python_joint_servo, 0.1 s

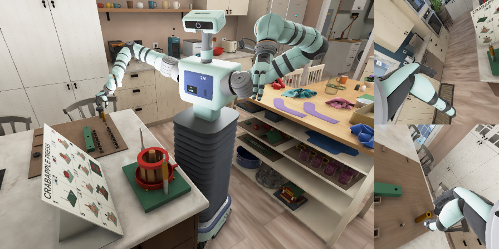R joints 92 105 -111 125 79 -96 149, 364 -508 136, 3 -10 -99, 32 -94 11, 41, tips 13 12 104, 18 66 105, 3 66 105. L joints 53 134 -18 122 140 -92 79, 311 390 423, 0 0 -100, -91 -42 0, 81, tips 13 10 103, 18 -89 104, 3 -90 105. Torso joints 332. Base. Camera 924 603 644, -68 -54 -49, -63 78 1
right.servo_j([1.612, 1.825, -1.939, 2.181, 1.383, -1.673, 2.601])
right.gripper.move(0.041)
right.move_thumb(0.013, 0.012, 0.104)
right.move_index(0.018, 0.066, 0.105)
right.move_middle(0.003, 0.066, 0.105)
left.servo_j([0.922, 2.346, -0.322, 2.128, 2.441, -1.614, 1.379])
left.gripper.move(0.081)
left.move_thumb(0.013, 0.010, 0.103)
left.move_index(0.018, -0.089, 0.104)
left.move_middle(0.003, -0.090, 0.105)
torso.move(0.332)
base.move(0.000, 0.000, 0.000)

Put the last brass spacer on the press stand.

right.servo_j([1.530, 1.782, -1.973, 2.086, 1.343, -1.610, 2.676])
right.move_index(0.018, 0.067, 0.105)
left.servo_j([0.920, 2.345, -0.321, 2.127, 2.440, -1.614, 1.379])
